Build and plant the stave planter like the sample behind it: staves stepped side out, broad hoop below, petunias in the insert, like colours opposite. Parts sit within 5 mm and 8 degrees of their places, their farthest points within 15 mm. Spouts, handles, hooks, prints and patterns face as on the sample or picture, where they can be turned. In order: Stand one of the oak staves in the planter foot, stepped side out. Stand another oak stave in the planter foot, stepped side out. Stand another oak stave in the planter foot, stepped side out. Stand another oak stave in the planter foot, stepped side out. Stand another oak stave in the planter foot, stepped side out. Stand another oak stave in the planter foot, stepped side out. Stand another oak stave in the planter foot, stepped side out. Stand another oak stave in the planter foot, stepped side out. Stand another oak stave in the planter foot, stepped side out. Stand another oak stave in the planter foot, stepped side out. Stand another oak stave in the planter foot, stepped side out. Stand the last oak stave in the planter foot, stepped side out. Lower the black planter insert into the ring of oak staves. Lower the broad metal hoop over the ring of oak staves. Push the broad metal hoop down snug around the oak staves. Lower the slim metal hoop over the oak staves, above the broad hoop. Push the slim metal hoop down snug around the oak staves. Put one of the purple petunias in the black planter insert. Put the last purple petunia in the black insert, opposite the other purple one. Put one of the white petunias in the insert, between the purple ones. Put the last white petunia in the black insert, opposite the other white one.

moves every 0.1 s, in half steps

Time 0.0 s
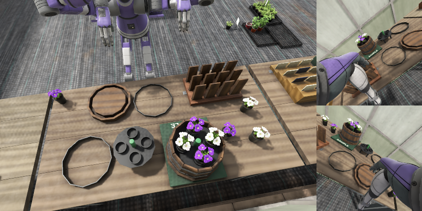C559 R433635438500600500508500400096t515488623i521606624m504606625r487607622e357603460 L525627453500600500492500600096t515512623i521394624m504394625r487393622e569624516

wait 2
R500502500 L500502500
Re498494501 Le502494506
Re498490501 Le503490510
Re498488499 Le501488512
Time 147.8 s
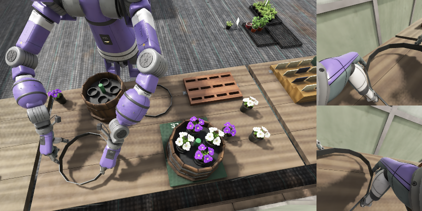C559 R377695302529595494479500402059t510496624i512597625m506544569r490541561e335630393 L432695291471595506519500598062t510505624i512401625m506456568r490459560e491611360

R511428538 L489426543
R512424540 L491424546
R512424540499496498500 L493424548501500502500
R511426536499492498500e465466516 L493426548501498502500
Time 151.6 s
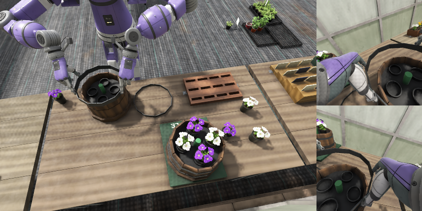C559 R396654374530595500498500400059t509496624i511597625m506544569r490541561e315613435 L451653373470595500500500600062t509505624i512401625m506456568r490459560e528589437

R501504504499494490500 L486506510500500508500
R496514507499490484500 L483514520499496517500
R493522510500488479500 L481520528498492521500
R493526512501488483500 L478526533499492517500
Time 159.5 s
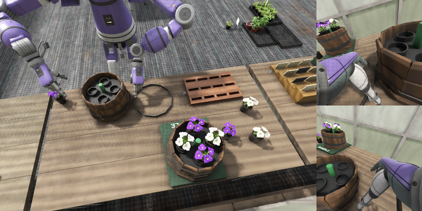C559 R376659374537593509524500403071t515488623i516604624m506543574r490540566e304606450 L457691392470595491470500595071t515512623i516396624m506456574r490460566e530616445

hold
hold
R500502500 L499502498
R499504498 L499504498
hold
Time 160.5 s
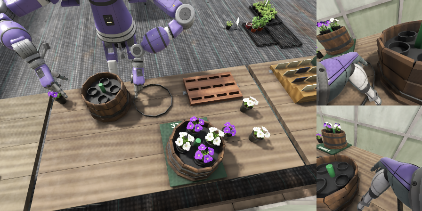C559 R378659373536593510525500403071t515488623i516604624m506543574r490540566e304606448 L459692392470595490469500595071t515512623i516396624m506456574r490460566e530616445

B503494527
R500500500 B505492537
B506490545
B506488552
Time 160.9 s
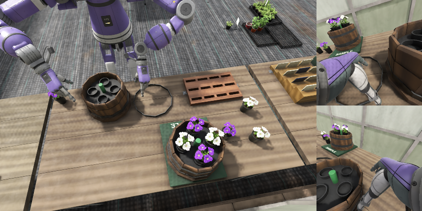C559 R389659366535593514537500407071t515488623i516604624m506543574r490540566e306606434 L467692395471595487458500591071t515512623i516396624m506456574r490460566e531616455

B507487558
B508485566
B509484571
B510484575
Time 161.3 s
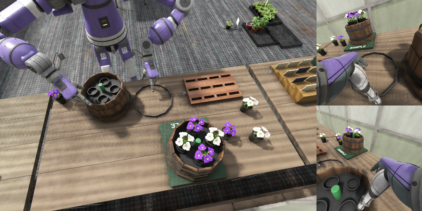C559 R409659358532593521555500417071t515488623i516604624m506543574r490540566e314606409 L480692402475595481440500580071t515512623i516396624m506456574r490460566e530616473

B510483577
B510483579
B511482581
B511482582
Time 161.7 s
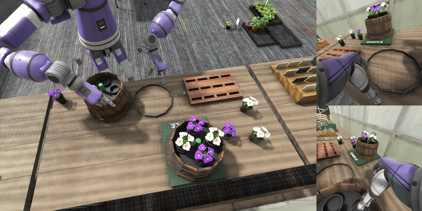C559 R436659354525593528574500432071t515488623i516604624m506543574r490540566e331606380 L493692414480595475422500563071t515512623i516396624m506456574r490460566e525616495

B510483578
B510484576
B510484573
B509485570
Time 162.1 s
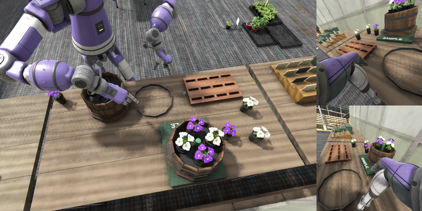C559 R461659356518593533587500451071t515488623i516604624m506543574r490540566e353606357 L503692428486595472410500544071t515512623i516396624m506456574r490460566e515616514

B508486563
B507487557
B506489549
B505491542
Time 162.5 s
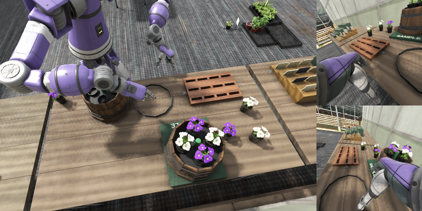C559 R478659361513593536594500466071t515488623i516604624m506543574r490540566e372606344 L507692438491595470404500528071t515512623i516396624m506456574r490460566e505616527

B504493534
B503494525
B502497514
B500499506
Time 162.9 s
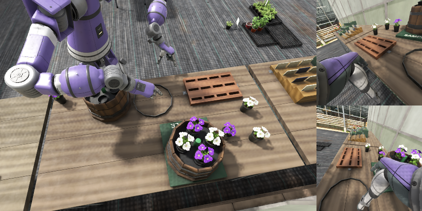C559 R484659364510593536596500472071t515488623i516604624m506543574r490540566e382606339 L509692443493595469402500522071t515512623i516396624m506456574r490460566e499616532

hold
hold
hold
hold
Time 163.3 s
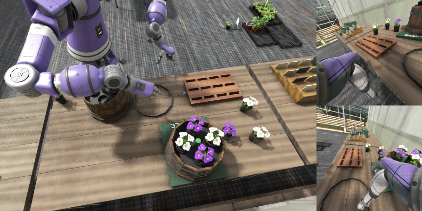C559 R484659364510593536596500472071t515488623i516604624m506543574r490540566e382606339 L509692443493595469402500522071t515512623i516396624m506456574r490460566e499616532

hold
hold
R498518494498498501500 L489500484502498499500
R497540488496496501500 L478500467
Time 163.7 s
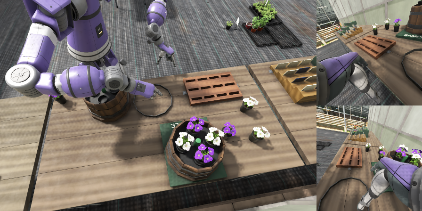C559 R484662363510593535596500473071t515488623i516604624m506543574r490540566e382607339 L507692441493595470402500521071t515512623i516396624m506456574r490460566e499617530

R494564481492492502500 L465498445504496499500
R492580473490490503500t500502501i499497501 L454496428506494498500t500498501i500503501e517526410
R491588469488490503500t500504501i499495501 L450496421508494500500t500496501i500505501e513526394
R491590469488490501500t500504501 L449496419508494498500t500495501e504528393
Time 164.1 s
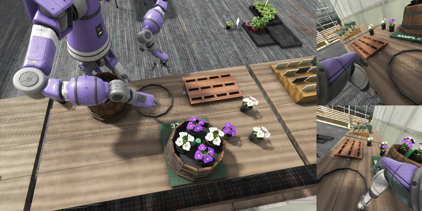C559 R482679357505596529598500481066t515491624i515600625m506543574r490540566e384611340 L498691426495596474401500517066t515510624i516401626m506456574r490460566e502623513

R492586473488490501500t500503501i500499500 L451508425506494498500e494532400
R494580479490492501500t500507501i500496501m500500498r500500499 L458518435506494498500t500496501i500501500m500500498r500500498e487530412
R496558487492494500500t500502500i500499500m501500500r499500500 L472520454t500499501i500495499m500500501r501500500
R498536492m501500500r500500501 L484518475502498499500t500497501i500497499m500500499r500500499
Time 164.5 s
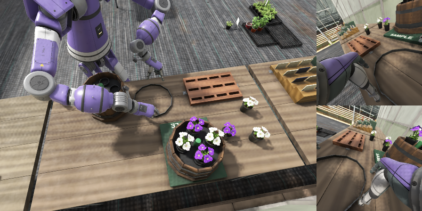C559 R481694353503597523599500486060t515496625i515597626m506543574r490540566e387617341 L490695414497597477401500514061t515506625i516404627m506456574r490460565e500629494

R499516496496498501500i500502500m500500501r500500501 L493510490m500500498r500500498
Lm500500497r500500497
Lm500500497r500500497
Lt499502499i499493498m500500503r500500503
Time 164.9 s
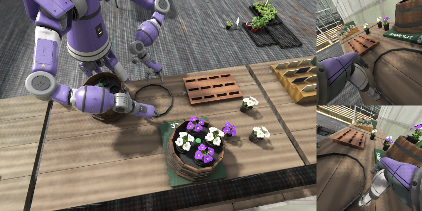C559 R481696353503597522599500487062t515494624i515599626m506543574r490540566e388618342 L489695413497597477401500513057t515504625i516407627m506456571r490459562e499630492

Ri500501500 Lt499500500i500494499m500500503r500500503
Lt500498500i500497499m500500501r500500501
Ri500499500 Lt500501500i500496499m500500501r500500501
Ri500499500 Lt500499500i499499500
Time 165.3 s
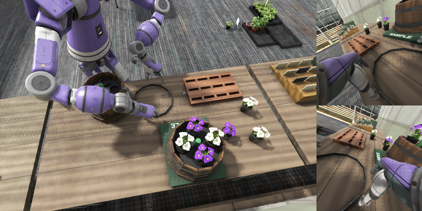C559 R481696353503598522599500487061t515494624i515597626m506543574r490540566e388618342 L489695413497597477401500513061t515504625i515401626m506456574r490460565e499630492

Ri500501499 Lt500502499i499499499
hold
Ri500504499
L499500502t500501500
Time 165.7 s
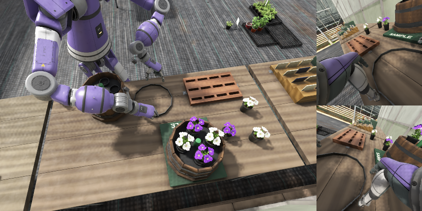C559 R481696353503598522599500487060t515494624i515596627m506543574r490540566e388618342 L489695413497597477401500513061t515505624i515401625m506456574r490460566e499630492

R500498500
Ri500503499
hold
hold
R501516502 L502514499
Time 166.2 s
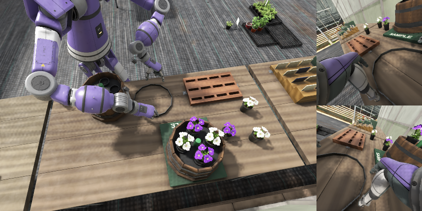C559 R481695353503598522599500487060t515494624i515596627m506543574r490540566e388618342 L489695413497597477401500513062t515506624i515401625m506456574r490460566e499630493

R501532502502502499500 L502530501
R501542502 L502540501501500502500
R501544502 L502542499e493514496
R500534506 L499532496
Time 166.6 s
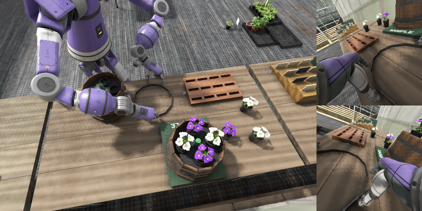C559 R481703353503597523599500486060t515494624i515596627m506543574r490540566e390622343 L489703413496597478401499513062t515506624i515401625m506456574r490460566e497633492

R500520508 L500520492
R501506512 L499508488
R503504516t500503500 L497502484t500497500i500504500
R503500518t500506500i500505499 L497500482t500495500i500506500
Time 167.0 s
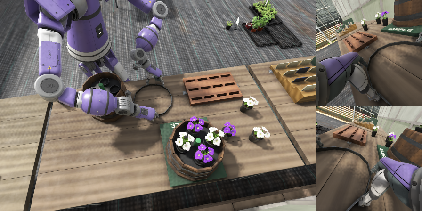C559 R481706356503597523599500486060t515495624i514596626m506543574r490540566e391624344 L489706411497597478401500513061t514505624i514402625m506456574r490460566e496635490

R501500518i501506498 L497500484t501497501i501503501
Rt502504501i502500500m500500499r500500499 Lt503495502i502504502m500500498r500500498
Rm500500497r500500497 Lm500500497r500500497
Lm500500497
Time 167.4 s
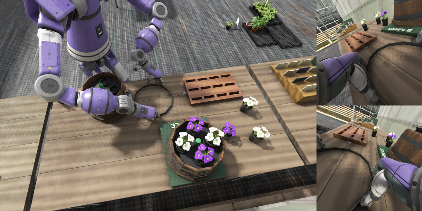C559 R481706357503597522599500485060t511496624i512599625m506543573r490540565e390624344 L489706410497598478401500513062t510506624i512402625m506456573r490460564e495635489

Rm500500497r500500497 L498500492t505495501m500500497r500500497
R501500512m500500497r500501498 L498498492
R501492512 L498492492
R503482510m500500498r500501498 L498482492
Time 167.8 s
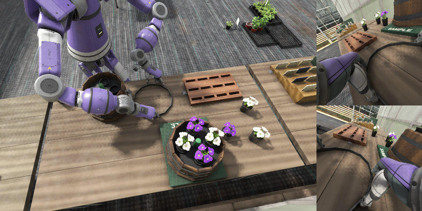C559 R481706357503597522599500485060t511496624i512598626m506544569r490541562e390624344 L489706410497598478401500513061t509505624i512402625m506456570r490460562e495635489

R503470510 L497468490m500500498r500499499
R503462512 L500458492e511476495
R505450511 L502444491e517468495
R507438508 L504434491
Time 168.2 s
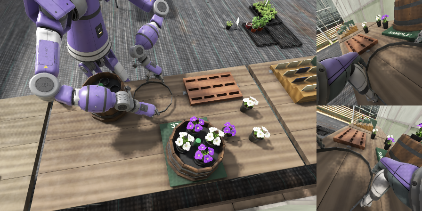C559 R482697356503597522599500485060t511496624i512598626m506544568r490541561e388620342 L489697410497598478401500513061t509505624i512402625m506456568r490459561e498631489

R507428508e492466488 L504426491
R509420508 L505420490
R510420507 L507418490
R512422507 L507418490e517456495
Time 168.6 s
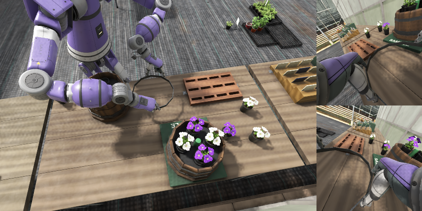C559 R483682356503597522599500485060t511496624i512598626m506544568r490541561e386613340 L491682409497598478401500513061t509505624i512402625m506456568r490459561e501624490

R510420507 L509418489e517452493
R510420507 L509418489e513454494
R511424509 L507420490
R511426509 L506424492
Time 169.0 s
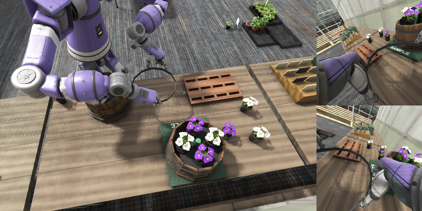C559 R485665355503597522599500485060t511496624i512598626m506544568r490541561e386608339 L493665408497598478401500513061t509505624i511402625m506456568r490459561e504615489

R509438508 L504436493
R507452508 L504450491
R505464509 L502462491
R503478510 L500476492
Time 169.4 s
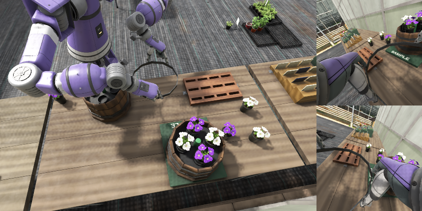C559 R486654355503597522599500485060t511496624i512598626m506544568r490541561e386605339 L494654408497598478401500513061t509505624i511402625m506456568r490459561e506610489

R503488510 L500486492
hold
R501498510
hold
B499500499
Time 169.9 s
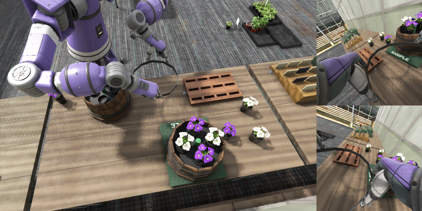C559 R487653355503597522599500485060t511496624i512598626m506544568r490541561e386605339 L494653408497598478401499513061t509505624i511402625m506456568r490459561e506610489

B492499493
B480497481
B465495468
B452494456
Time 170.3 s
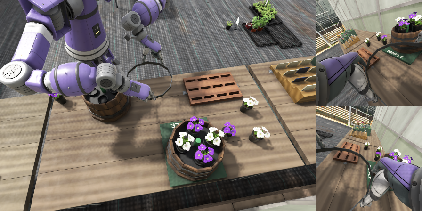C559 R474654353504597522598501479060t511496624i512598626m506544568r490541561e372605342 L485654405495598479402499518061t509505624i511402625m506456568r490459561e499610486

B445493450
B442493446
B442493446
B448494452
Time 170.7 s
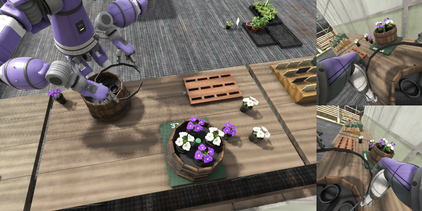C559 R431653352508597521593500464060t511496624i512598626m506544568r490541561e331605358 L450653403492598480406500533061t509505624i511402625m506456568r490459561e479610479

B456495459
B470496472
B484498484
L504500491
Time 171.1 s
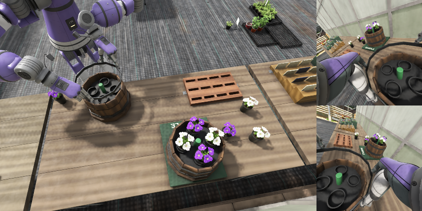C559 R407653356510597520590500456060t511496624i512598626m506544568r490541561e307605370 L430653404491598480409500542061t509505624i511402625m506456568r490459561e466610477

hold
hold
hold
hold
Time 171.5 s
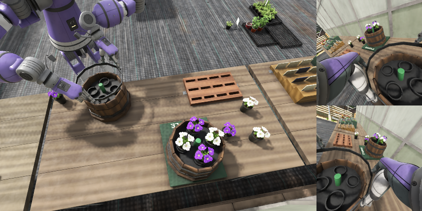C559 R409653355510597520590500456060t511496624i512598626m506544568r490541561e308605370 L432653403490598480409499542061t509505624i511402625m506456568r490459561e467610477

hold
hold
R508504506 L500504492
R508512506503496497500 L498510492496502501500
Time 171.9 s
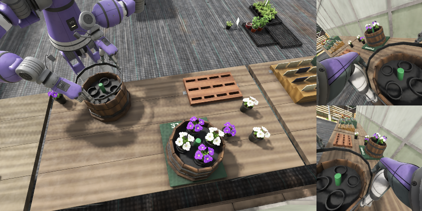C559 R408653355510597520590500456060t511496624i512598626m506544568r490541561e308605370 L432654403490598480409499542061t509505624i511402625m506456568r490459561e467610477

R506526505505496496500 L496524493494502502500
R502536506505496496500 L492534494494500502500
R502536508 L493534496
R502532508502496499500 L493530496496500501500
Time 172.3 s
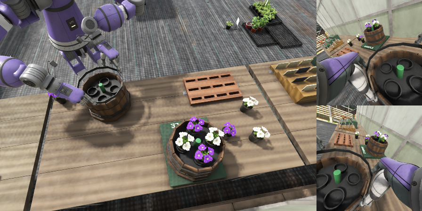C559 R408660354511597523590500457060t511496624i512597626m506544568r490541561e308607370 L431660403490597478409500541061t509505624i511402625m506456568r490459561e466614478

R503522510 L493522496
R505514509 L494512495
R505506509
L496500495
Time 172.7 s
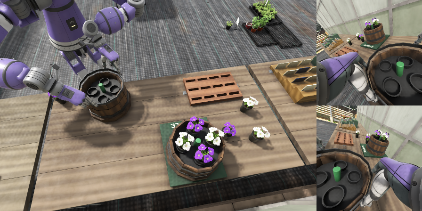C559 R408664354511597523590500457060t511496624i512597626m506544568r490541561e309609370 L431664403490597477409500541061t509505624i511402625m506456568r490459561e465617479

hold
hold
hold
R503506510 L494502495
R503514510 L494508495
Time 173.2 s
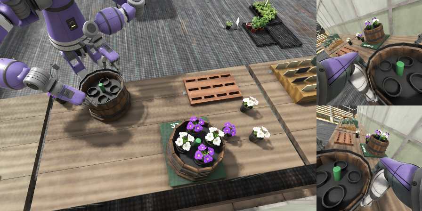C559 R408664354511597523590500457060t511496624i512597626m506544568r490541561e309609370 L431664403490597477409500541061t509505624i511402625m506456568r490459561e465617479

R503518510 L494514495500502500500
R503520510 L494516495e496502495
R503522510 L494518495e497502497
R505522509 L496518493
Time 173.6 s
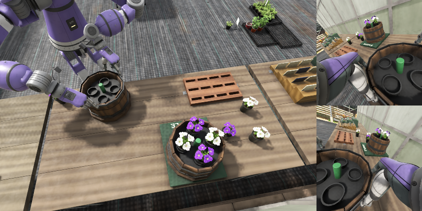C559 R408668355511597523590500457060t511496624i512597626m506544568r490541561e309610370 L431668403490597478409500541061t509505624i511402625m506456568r490459561e465618479

R505522509502498499500 L496520495
R505522509 L496518495
L496510493
L496502493
